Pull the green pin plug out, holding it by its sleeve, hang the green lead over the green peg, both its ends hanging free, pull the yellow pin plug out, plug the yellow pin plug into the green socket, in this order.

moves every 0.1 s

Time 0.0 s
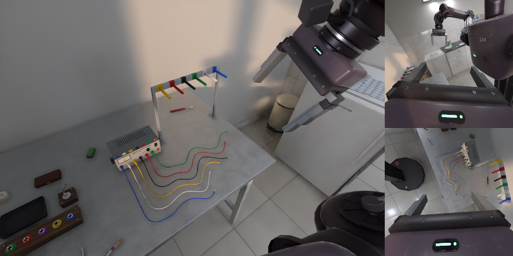C544 R538552327460590518471470591110e612515256 L432546275596507527523537410110e382582189

R501500499500500500494 L501499499
R497505502500502502500
R491513506500504504482
R485522513499507507500 L501500499
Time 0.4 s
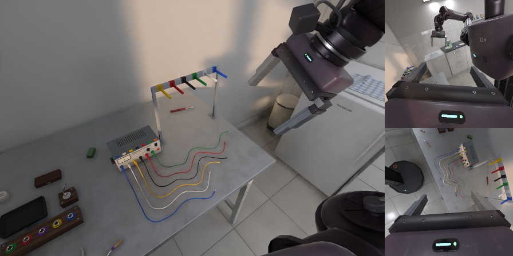C544 R536554329458589519475469592110e613518259 L432546275596507527523537410110e382582189

R478531519499510510469
R474536521499511512500
R472538521499512513479
R471538521500512513500
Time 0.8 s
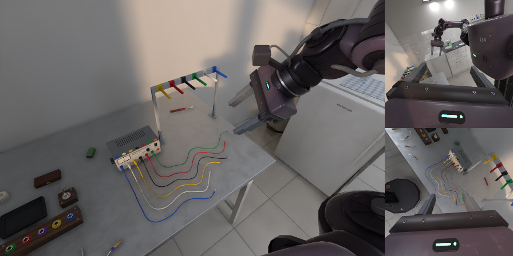C544 R524572339446580526499469595066e618529270 L432546274596507527523537410110e382582189

R471538521500512512489
R471538521499512512500
R471538521499512511492
R471538521499512510500
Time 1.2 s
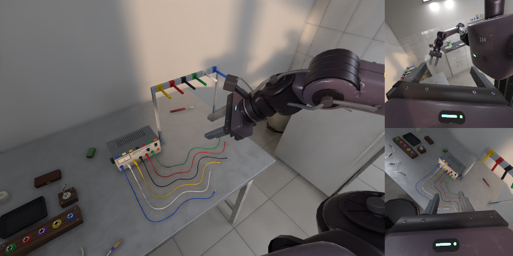C544 R510589349438571535521472594047e617535283 L432546274596507527523537410110e382582189

R471538520498513508495
R471538520497514506500
R471539519496514504495
R471540518496515502500
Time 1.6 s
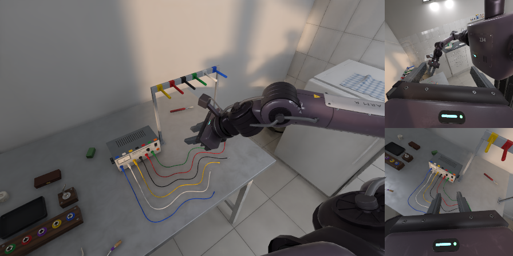C544 R497607358441568543542480589037e611549302 L432546274596507527523537410110e382582189

R471539518495515502495
R471539518495515502500
R470539517495514502495
R470539517495514502500
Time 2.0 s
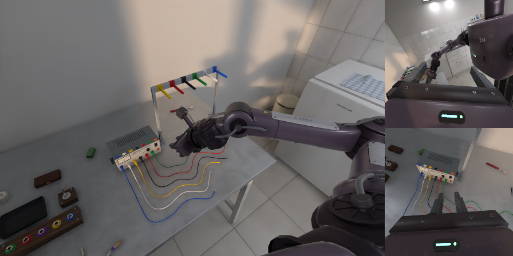C544 R485622365447570549558488580027e597570316 L432546274596507527523537410110e382582189

R470539517496514501496
R470540517496514501500
R471539517495514502496
R473537516496513502500
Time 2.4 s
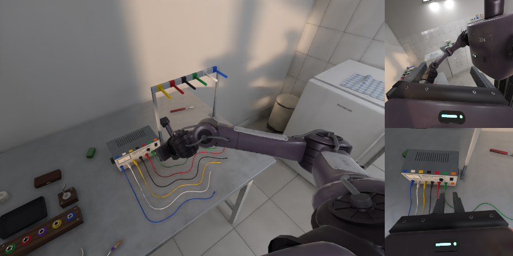C544 R470642374458573554576496565019e579586322 L432546274596507527523537410110e383582189

R475534514496512502500
R481525511497509501500
R488515508498506501500
R495508504
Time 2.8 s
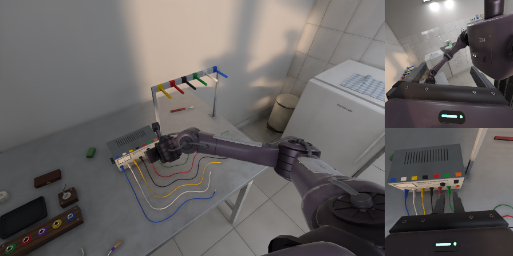C544 R463652379463575555583500556019e567593323 L432546274596507527523537410110e383582188

hold
hold
hold
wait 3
R502499500
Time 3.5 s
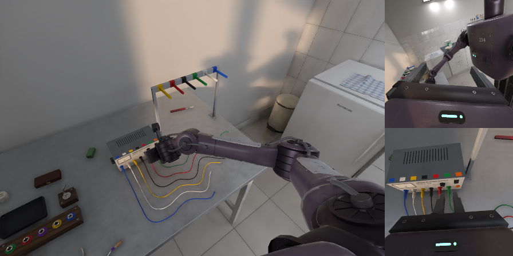C544 R462652379463574556583500556019e566593323 L432546274596507527523537410110e383582189

hold
hold
R500501500
R498508504
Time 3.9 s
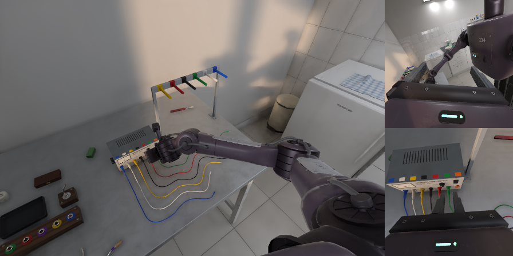C544 R462652379463574556583500556019e566593323 L432546274596507527523537410110e383582189

R495515508
R495516509
R495514507
R497511505
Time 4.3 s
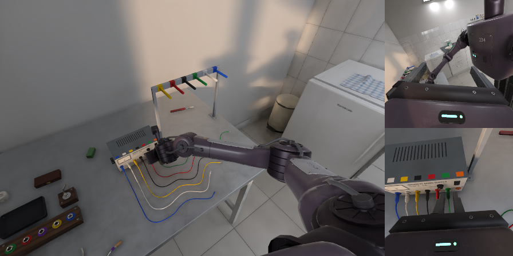C544 R460659383463575555583500556019e562595323 L432546274596507527523537410110e383582188

R498509503
R500505502
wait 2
R501499499500500500481
hold
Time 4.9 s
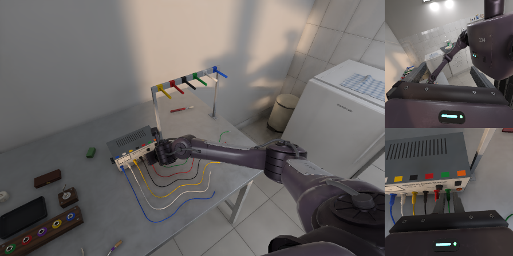C544 R459662384463574556583500556019e560595323 L432546274596507527523537410110e383582189

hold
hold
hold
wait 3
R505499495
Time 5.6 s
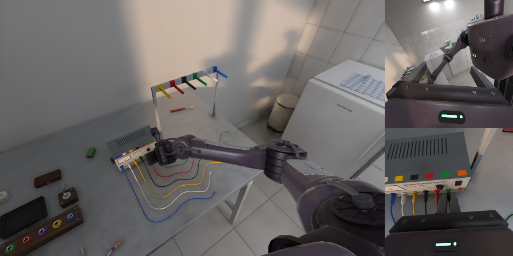C544 R459662384463575555583500556007e560595323 L432546274596507527523537410110e383582189

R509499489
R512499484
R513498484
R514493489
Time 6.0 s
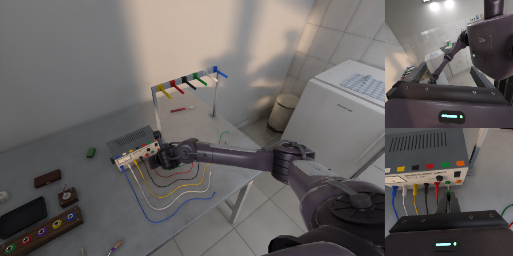C544 R463662379463574556583500556007e565595322 L432546274596507527523537410110e383582189

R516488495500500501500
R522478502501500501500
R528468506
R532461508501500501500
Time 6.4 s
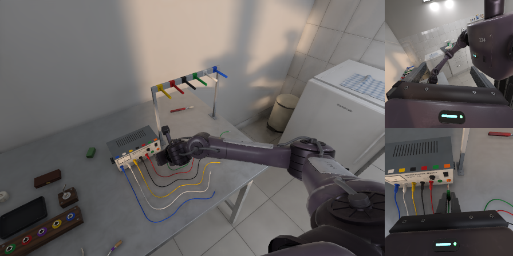C544 R472652379462573557583500556008e575590321 L432546274596507527523537410110e383582188

R534459508501500501500
R534459509502500501500
R534459509
R534459509501500501500
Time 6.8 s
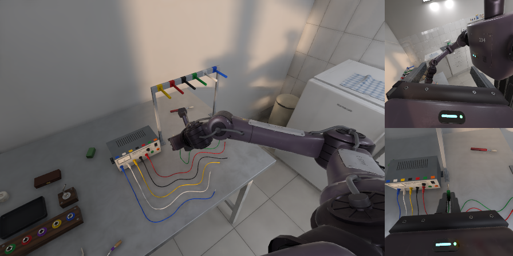C544 R487634383461571558583500556007e588579319 L432546274596507527523537410110e382582189

R534459510501500501500
R534458511501500501500
R533458512502500501500
R532459514502500502500
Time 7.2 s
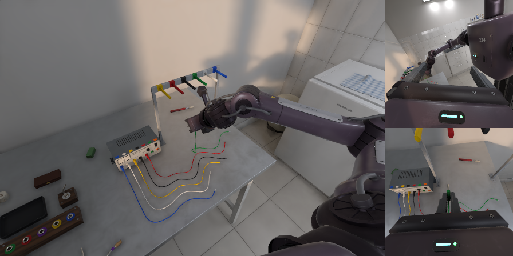C544 R502616388460569560583500556007e599567315 L432546274596507527523537410110e382582189

R532460516502500502500
R531461520
R529464525501500501500
R525468533502500501500
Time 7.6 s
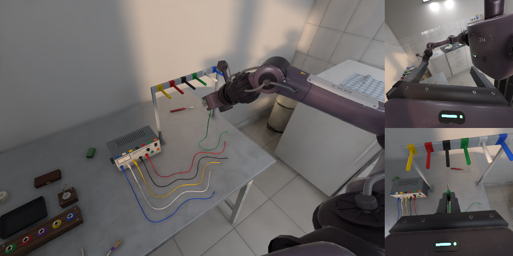C544 R515599397458567561583501556007e605558310 L432546274596507527523537410110e382582189

R521473539
R516478542502501501500
R511483540502501501500
R507489530
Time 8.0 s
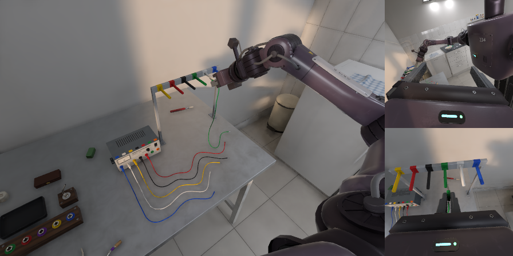C544 R523590415458565563583500555007e599561315 L432546274596507527523537410110e382582188

R504492519
R502495508
R501497501501500500500
hold
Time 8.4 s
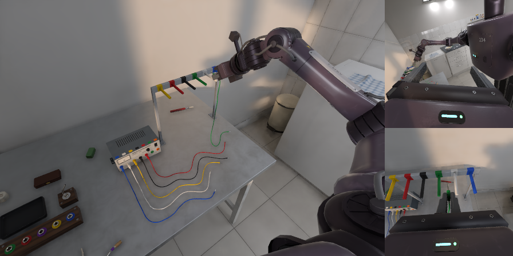C544 R524588420458565564583500555007e596562318 L432546274596507527523537410110e382582188

hold
hold
hold
R500499498
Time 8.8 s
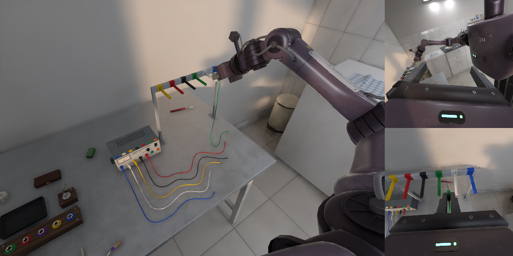C544 R524588420458564564583500555007e596562318 L432546274596507527523537410110e382582188

R500499497
hold
hold
R500499499
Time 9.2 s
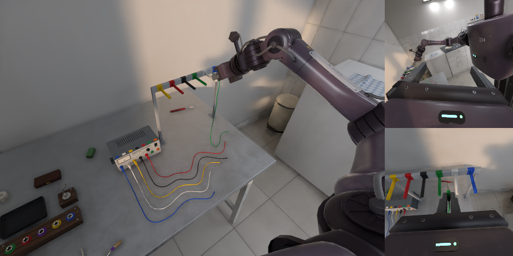C544 R524588420458564564583500555007e596562318 L432546274596507527523537410110e382582188

hold
hold
hold
hold
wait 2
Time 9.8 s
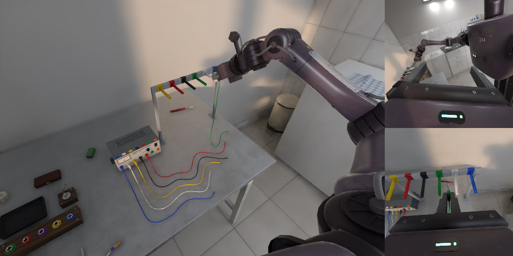C544 R524588420458564564583500555007e596562318 L432546274596507527523537410110e382582188

R495498505504500503500
R490498513507500505500e498503501
R484499521510500507500
R479498527514500509500
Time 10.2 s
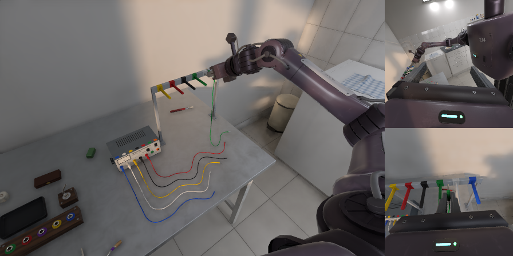C544 R518587428453553571583500556007e595564319 L432546274596507527523537410110e382582189

R477499528515500510500
R475498524514500510500
R471497512512500509500
R467498499510500507500
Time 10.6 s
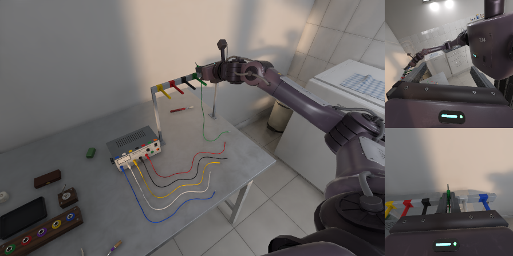C544 R506587436447531579583501556007e590571321 L432546274596507527523537410110e382582188

R472499487510500506500
R482502480510500506500
R495506481509500506500
R505509485508500506500
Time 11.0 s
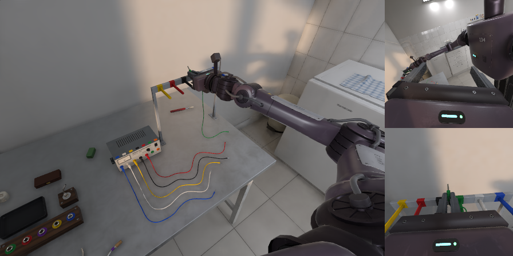C544 R500589430445516582583500556007e592576318 L432546274596507527523537410110e383582188

R508512489507500505500
R506516492505500504500
R503520496504500503500
R500522498
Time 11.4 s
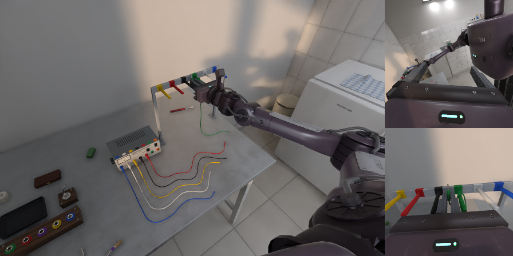C544 R502597427444507583583500556007e593579315 L432546274596507527523537410110e382582188

R500523498502500501500
R500522499502500501500
R498523502501500501500
R496521506501500501500
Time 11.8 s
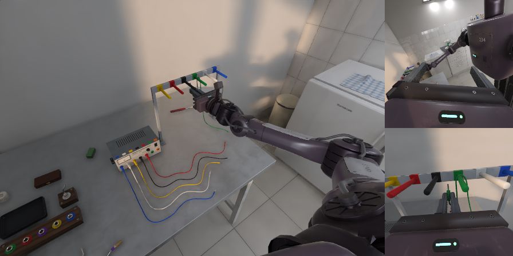C544 R501608428444504583583500556007e590584315 L432546274596507527523537410110e382582188

R490515515
R484510523
R484516522
R488524517
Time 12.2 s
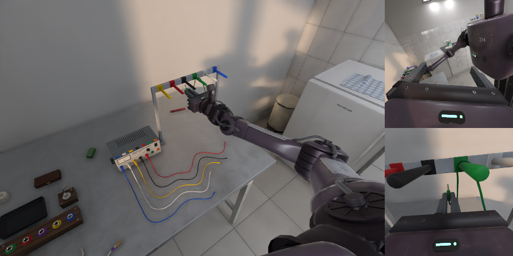C544 R495615437444504583583500556007e578590319 L432546274596507527523537410110e383582188

R495531509
R500536502
R502539498499500499500
R503537496
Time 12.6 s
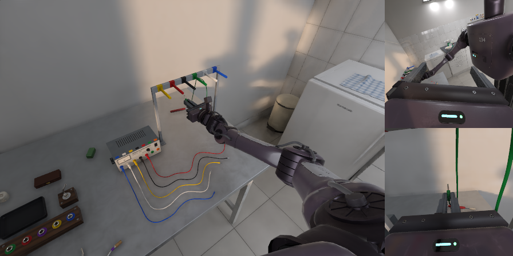C544 R495629439444505583583500556007e568596320 L432546274596507527523537410110e383582188

R506530490496501498500
R509524484493501496500
R510515483493500495500
R509510485495499496500
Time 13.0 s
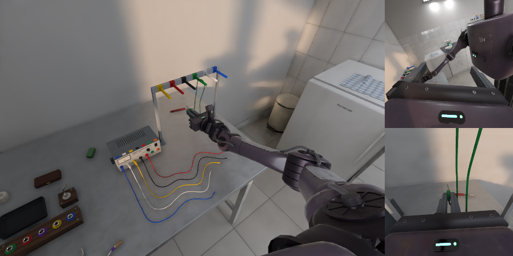C544 R498641433445515582583500556007e571597317 L432546274596507527523537410110e383582188

R505504491497500498500
hold
hold
hold
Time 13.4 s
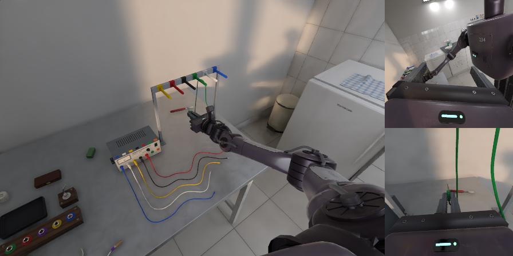C544 R499642432445517582583500556007e574597317 L432546274596507527523537410110e383582188

hold
hold
R502498499
hold
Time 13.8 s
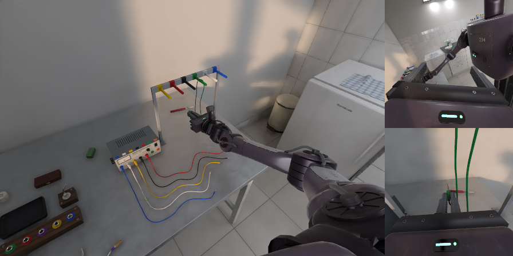C544 R499642432445517582583500556007e574596317 L432546274596507527523537410110e382582188

hold
hold
hold
hold
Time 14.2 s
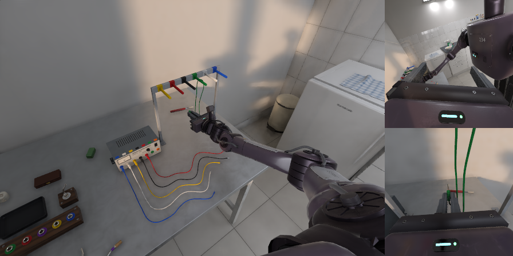C544 R499642432445517582583500556007e574596317 L432546274596507527523537410110e382582188

hold
hold
hold
hold
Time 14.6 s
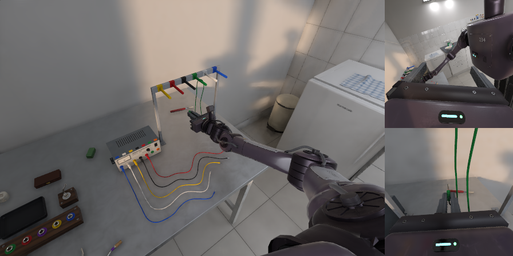C544 R499642432445517582583500556007e574596317 L432546274596507527523537410110e382582188

hold
hold
hold
hold
